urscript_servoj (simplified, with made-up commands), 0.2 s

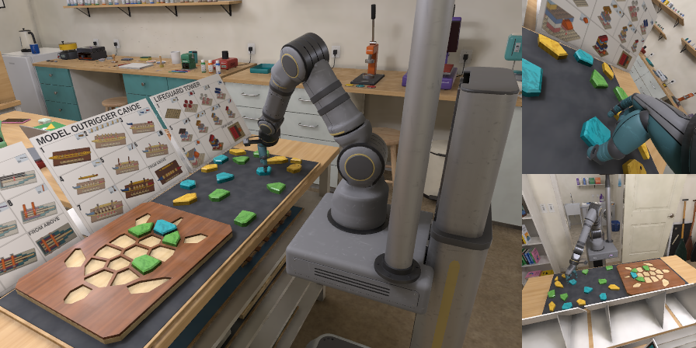R joints -6 28 -37 119 -22 6 53, 444 -241 44, 0 -1 -100, 58 -81 0, 39, tips 13 4 105, 13 74 106, 6 37 62. Torso joints 505. Base. Camera -116 824 589, 43 -79 -44, -89 -46 -4
servoj([-0.1116, 0.4841, -0.6500, 2.0768, -0.3908, 0.1067, 0.9266])
rq_move(131)
set_thumb([0.013, 0.004, 0.105])
set_index([0.013, 0.074, 0.106])
set_middle([0.006, 0.037, 0.062])
set_torso([0.505])
set_base([0.000, 0.000, 0.0000])

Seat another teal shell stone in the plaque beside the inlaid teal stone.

servoj([-0.1130, 0.5274, -0.6509, 2.0773, -0.3809, 0.0701, 0.9400])
rq_move(146)
set_thumb([0.013, 0.007, 0.105])
set_index([0.013, 0.071, 0.106])
set_base([0.000, 0.000, 0.0003])
